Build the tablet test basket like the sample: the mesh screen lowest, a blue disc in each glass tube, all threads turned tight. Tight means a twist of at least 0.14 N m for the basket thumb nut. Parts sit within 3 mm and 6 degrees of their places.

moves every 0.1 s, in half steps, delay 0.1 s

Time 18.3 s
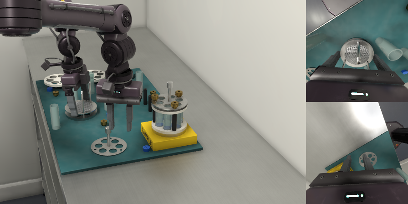C526 R480660528500600500401500516035e434565475 L443683603512599498521500598103e411581667

L498508501500500500510
hold
L496500501
hold
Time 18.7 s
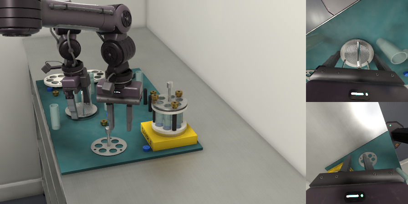C526 R480660528500600500401500516035e434565475 L443685603512599498521500598103e411583666

hold
hold
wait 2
L498478501e498482501
L497456503e495472508
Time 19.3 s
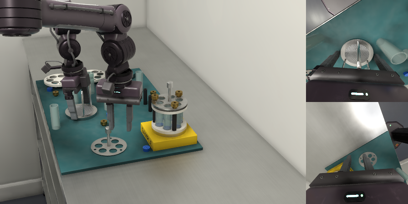C526 R480660528500600500401500516035e434565475 L443684603512599498521500598110e411583666

L493428509e487462517
L487410522e476446528
L476414545
L465426566
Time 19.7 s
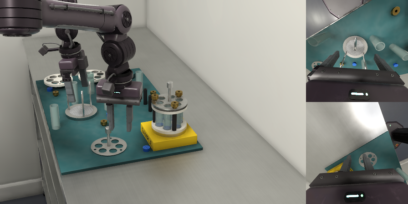C526 R480660528500600500401500516035e434565476 L441668606512599497521500598110e408574670

L456452582
L450478595e422492578
L449494600e413502577
L449504600500500500500e406508569
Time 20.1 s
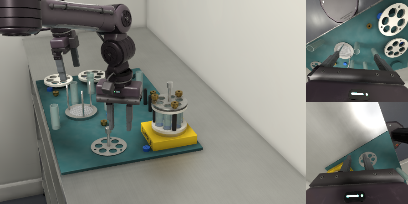C526 R480660528500600500401500516035e434565476 L430659627512599497521500598110e387568690

L449512598e399518563
L450518595e395526556
L451528593e395530545
L457540584e405532533
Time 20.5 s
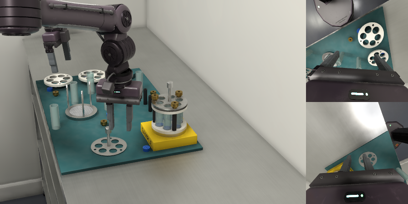C526 R480660528500600500401500516035e434565475 L420664648513599497521500598110e364574703

L468548563e435530520
L480550539e466524511
L490542519e492516503
L496528506e503506501
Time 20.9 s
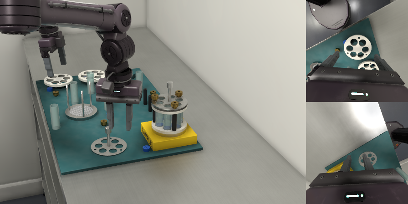C526 R480660528500600499401500516035e434565476 L415674658512599497521500598110e354579705

L498510501e503500501
Le504502500
hold
hold
